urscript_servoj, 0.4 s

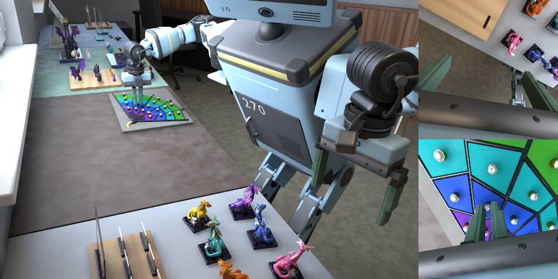R joints 112 120 -95 114 -91 77 -80, 227 -614 840, 0 1 -100, -96 27 0, 10. L joints 34 111 12 118 116 -93 30, 368 429 1050, 0 0 -100, 0 -100 0, 110. Torso joints 369. Base. Camera 834 655 1388, -55 -70 -46, -80 60 3
servoj([1.9492, 2.0937, -1.6629, 1.9903, -1.5835, 1.3427, -1.4017]) # right
rq_move(231) # right
servoj([0.5943, 1.9375, 0.2025, 2.0652, 2.0254, -1.6302, 0.5322]) # left
rq_move(0) # left
set_torso([0.369])
set_base([0.000, 0.000, 0.0000])

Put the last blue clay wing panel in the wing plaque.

servoj([1.9483, 2.0935, -1.6627, 1.9922, -1.5835, 1.3425, -1.3995]) # right
rq_move(203) # right
set_base([0.000, 0.000, -0.0001])
